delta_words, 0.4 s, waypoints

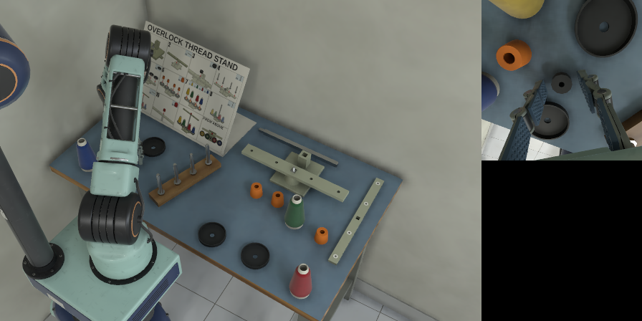R -361 1293 1132, 0 100 -1, 99 0 17, 52. Base. Camera 2083, -1 75 66, 100 1 0

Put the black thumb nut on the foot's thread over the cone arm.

R down 6 tipaway 0 close 27
